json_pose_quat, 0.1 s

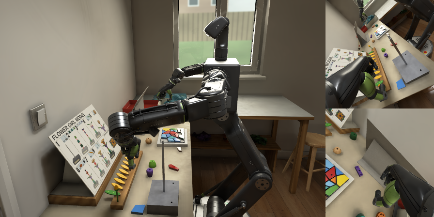R 396 -297 967, 1 0 -100, 95 32 1, 21, tips 16 21 107, 17 72 108, 6 43 74, -10 40 66, -22 39 60. L 312 559 985, 0 -1 -100, -15 99 -1, 31, tips 16 -15 107, 16 -79 108, 7 -43 74, -10 -41 66, -22 -39 59. Base. Camera 33 1257 1438, 22 -92 -31, -97 -23 -2
{"right": {"position": [0.396, -0.297, 0.967], "rotation": [0.002, 0.584, 0.812, 0.003], "gripper": 0.021, "thumb": [0.016, 0.021, 0.107], "index": [0.017, 0.072, 0.108], "middle": [0.006, 0.043, 0.074], "ring": [-0.010, 0.040, 0.066], "little": [-0.022, 0.039, 0.060]}, "left": {"position": [0.312, 0.559, 0.985], "rotation": [0.002, -0.074, 0.997, -0.005], "gripper": 0.031, "thumb": [0.016, -0.015, 0.107], "index": [0.016, -0.079, 0.108], "middle": [0.007, -0.043, 0.074], "ring": [-0.010, -0.041, 0.066], "little": [-0.022, -0.039, 0.059]}, "base": [0.000, 0.000, 0.000]}

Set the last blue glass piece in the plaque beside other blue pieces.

{"right": {"rotation": [0.001, 0.584, 0.812, 0.004], "gripper": 0.022, "thumb": [0.017, 0.021, 0.107], "ring": [-0.010, 0.040, 0.065], "little": [-0.021, 0.039, 0.059]}, "left": {"position": [0.309, 0.563, 0.958], "rotation": [0.002, -0.075, 0.997, -0.004], "index": [0.015, -0.079, 0.108], "middle": [0.007, -0.044, 0.073], "little": [-0.021, -0.039, 0.059]}}
